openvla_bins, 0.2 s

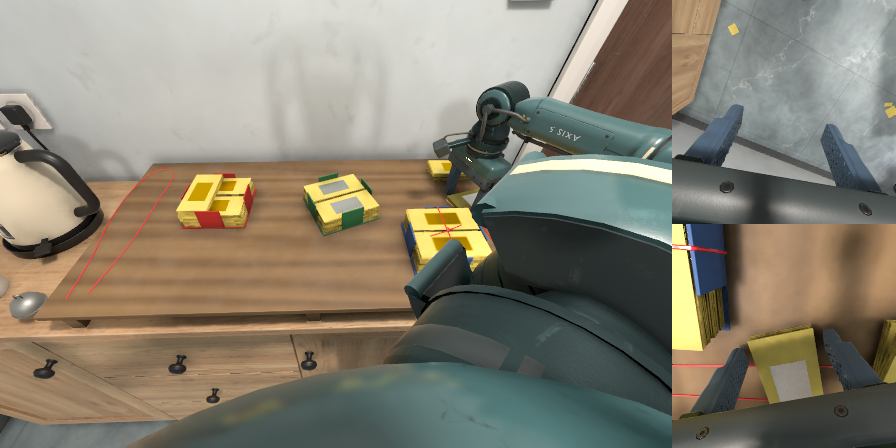R 275 -53 614, 0 70 71, -32 -67 67, 73. L -436 313 18, 0 71 70, 26 68 -69, 76. Base. Head -45 45. Camera 1277, 0 -71 -71

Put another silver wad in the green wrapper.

128 129 129 128 129 129 163 128 128 128 128 128 128 177 128 128 128 128 128
